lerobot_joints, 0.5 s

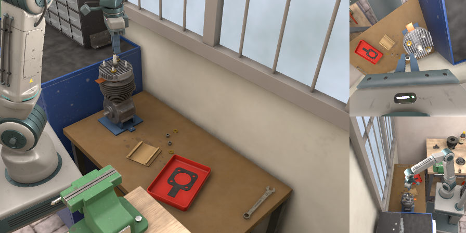R joints 35 11 65 106 -11 70 -132, 439 163 352, 0 0 -100, 24 97 0, 12. Torso joints 502. Base. Camera -38 -881 943, 45 65 -61, 83 -56 2
{"j1.pos": 34.8, "j2.pos": 11.1, "j3.pos": 65.2, "j4.pos": 106.1, "j5.pos": -10.5, "j6.pos": 69.6, "j7.pos": -132.2, "grip.pos": 11, "t1.pos": 502.1, "forward.pos": 0.0, "left.pos": 0.0, "turn_left.pos": 0.0}

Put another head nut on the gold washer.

{"j1.pos": 32.3, "j2.pos": 14.2, "j3.pos": 65.5, "j4.pos": 113.5, "j5.pos": -14.3, "j6.pos": 61.1, "j7.pos": -135.3, "grip.pos": 0, "t1.pos": 502.1, "forward.pos": 0.0, "left.pos": 0.0, "turn_left.pos": 0.0}
